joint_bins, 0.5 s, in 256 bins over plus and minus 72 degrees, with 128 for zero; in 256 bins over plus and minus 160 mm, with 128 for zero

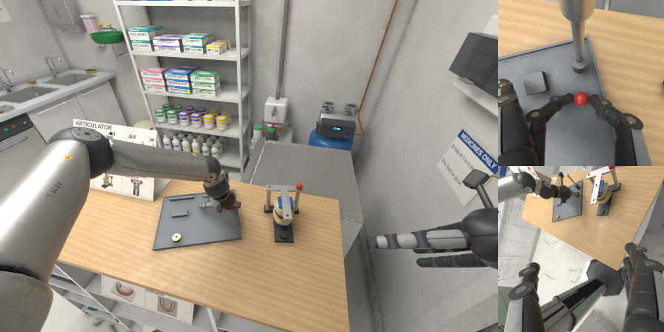R joints 54 75 -18 139 -77 29 -129, 393 -186 365, 20 64 -74, 42 -74 -52, 126, tips 0 -75 145, 23 74 147, 0 74 147, -23 74 147. L joints 92 33 -124 84 -43 -17 -126, 677 245 27, 43 5 -90, 7 -100 -2, 23, tips 0 22 145, 23 -100 131, 0 -19 146, -23 -102 129. Torso joints 855. Base. Camera 139 20 694, 76 19 -62, 24 -97 0

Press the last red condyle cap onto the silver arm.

128 128 128 128 128 128 128 255 128 128 128 128 128 128 128 128 128 128 128 128 128 128 128 128 128 128 128 6 128 122 126 128 131 130 128 138 124 128 131 131 128 128 128 128
